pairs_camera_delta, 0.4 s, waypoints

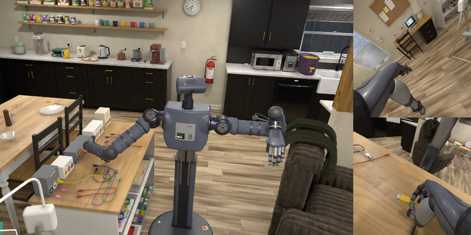R -525 322 2043, -6 70 71, 99 -1 10, 0, tips 17 36 106, 19 54 108, 7 44 68, -10 41 60, -22 40 55. L 464 196 1355, -4 91 42, 13 -41 90, 96, tips 15 12 123, 21 -106 124, 4 -106 125, -13 -107 122, -28 -104 102. Base. Camera 1198, 4 -91 -42

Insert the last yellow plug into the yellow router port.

R: position x=-13 y=-9 z=-27 rotation rx=+0.2 ry=-5.6 rz=-2.6 thumb thumb_x=+0 thumb_y=+2 thumb_z=-1 index index_x=+0 index_y=-2 index_z=-1 middle middle_x=+0 middle_y=+0 middle_z=+0 ring ring_x=+0 ring_y=+0 ring_z=+0 little little_x=+1 little_y=+0 little_z=-1 | L: position x=+0 y=+0 z=+0 | base forward=+0 left=+0 turn_left=+0.0
